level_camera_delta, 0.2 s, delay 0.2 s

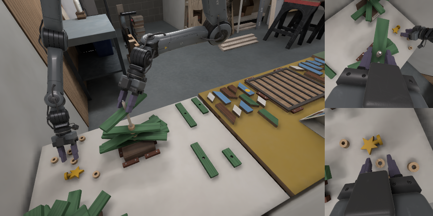R -490 649 336, 12 79 -60, -98 0 -19, 46. L -179 410 426, -38 72 -58, -83 0 56, 39. Base. Camera 696, -4 70 71, 100 6 0

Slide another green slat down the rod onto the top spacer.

R500519501488500498500 L500576500500500500461 B500500500
